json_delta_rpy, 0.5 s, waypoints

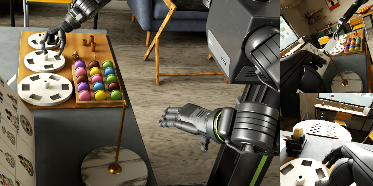R 623 -232 132, 12 48 -87, 97 -25 0, 35, tips 13 16 105, 20 63 105, 5 63 105, -8 34 56, -17 33 50. L 337 378 297, -3 -36 -93, -66 71 -25, 81, tips 13 10 103, 18 -89 104, 3 -90 105, -11 -90 102, -24 -88 86. Base. Camera 613 944 804, -22 -79 -57, -97 17 14

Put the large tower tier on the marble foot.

{"right": {"position": {"x": -0.6, "y": -2.8, "z": -0.3}, "rotation": {"roll": 0.2, "pitch": 0.0, "yaw": 0.0}, "thumb": {"thumb_x": 0.0, "thumb_y": -0.1, "thumb_z": 0.0}, "index": {"index_x": 0.0, "index_y": -0.1, "index_z": -0.4}, "middle": {"middle_x": 0.0, "middle_y": 0.2, "middle_z": 0.0}, "ring": {"ring_x": -0.3, "ring_y": 0.2, "ring_z": -0.3}, "little": {"little_x": -0.5, "little_y": 0.0, "little_z": 0.0}}, "left": {"position": {"x": -0.6, "y": -3.1, "z": 1.2}, "rotation": {"roll": 0.2, "pitch": 0.0, "yaw": 0.0}}, "base": {"forward": 11.7, "left": 28.4, "turn_left": 0.9}}
